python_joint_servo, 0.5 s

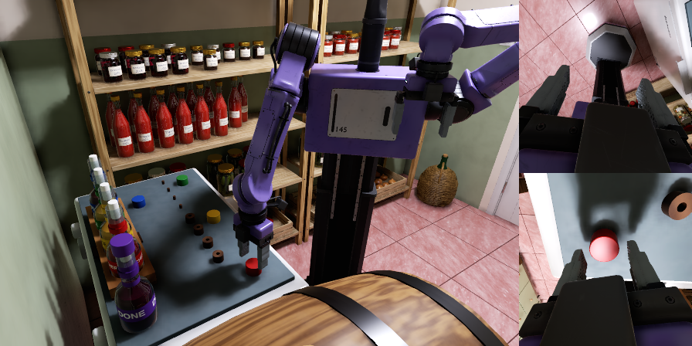R joints 132 -12 -10 111 45 -31 9, 454 -265 912, 0 0 -100, -55 -83 0, 58. L joints 155 39 65 122 -7 -103 101, 320 103 1239, 0 0 -100, 0 -100 0, 94. Torso joints 823. Base. Camera 1124 -124 1522, -87 -16 -47, -18 98 0
right.servo_j([2.311, -0.217, -0.178, 1.946, 0.790, -0.539, 0.163])
right.gripper.move(0.058)
left.servo_j([2.710, 0.685, 1.131, 2.129, -0.116, -1.795, 1.762])
left.gripper.move(0.094)
torso.move(0.823)
base.move(0.000, 0.000, 0.000)

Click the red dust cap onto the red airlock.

right.servo_j([2.238, -0.200, -0.167, 1.911, 0.787, -0.483, 0.141])
right.gripper.move(0.051)
